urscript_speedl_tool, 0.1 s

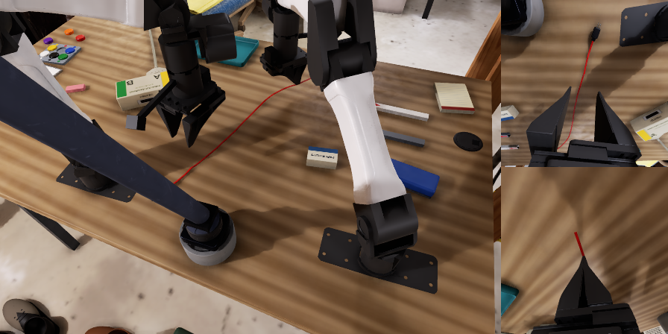R 92 534 705, -2 100 -6, 48 -4 -87, 0. L -168 465 451, -2 100 -1, -79 -1 61, 45. Camera 570, -5 78 62, 100 6 0

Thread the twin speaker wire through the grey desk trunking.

speedl(in_tool([-0.015, 0.158, -0.011, -0.05, 0.00, 1.03]), a=5) # right
rq_move(255) # right
speedl(in_tool([0.000, 0.000, 0.000, 0.00, 0.00, 0.00]), a=5) # left
rq_move(102) # left
